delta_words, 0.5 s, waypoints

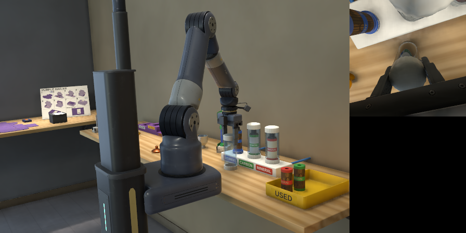R 219 379 1565, 0 100 0, 53 0 -85, 56. Base. Camera 503, -1 16 99, 100 5 0

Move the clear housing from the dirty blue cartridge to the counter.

R down 1 tipaway 0 open 16 B500500500
